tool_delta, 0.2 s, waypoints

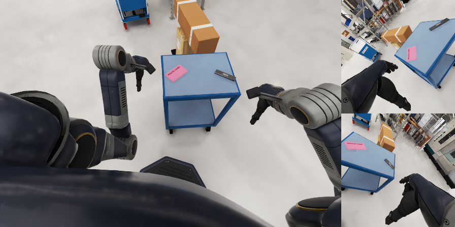R 298 441 243, 0 100 0, 29 0 96, 72, tips 15 -12 123, 15 106 124, 6 44 74, -10 40 67, -22 39 60. L -116 485 409, 0 100 0, -29 0 -96, 96, tips 15 12 123, 21 -106 124, 4 -106 125, -13 -107 122, -28 -104 102. Camera 1300, 0 90 44, 100 0 0

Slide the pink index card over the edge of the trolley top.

R500500543500500500499t500500500i500500500m500500500r500500500l500500500 L501500543500500500500
